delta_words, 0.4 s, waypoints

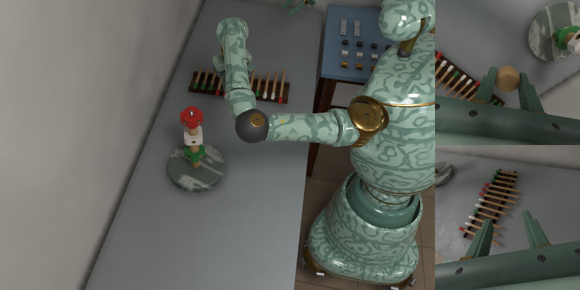R 268 966 1479, -74 62 -27, -34 0 94, 46. L 37 948 1023, 1 100 0, -93 1 -37, 34. Base. Camera 1232, -1 77 63, 100 1 0

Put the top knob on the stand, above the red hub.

R down 1 tipaway 0 L left 78 up 50 near 78 ccw 26 close 9 B500500500
